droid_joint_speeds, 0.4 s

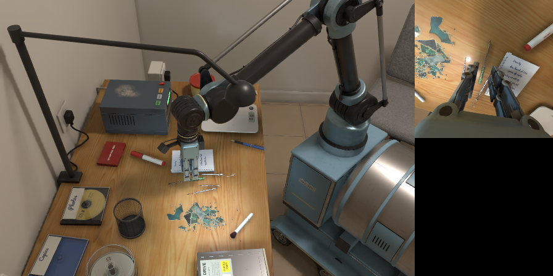R joints -77 26 118 -1 89 17, 425 694 55, 0 1 -100, 86 -50 0, 31. Camera -224 1198 1011, 53 -48 -70, -67 -74 0

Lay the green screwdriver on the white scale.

[0.00, 0.07, 0.13, 0.00, 0.00, 0.00, 0.86]
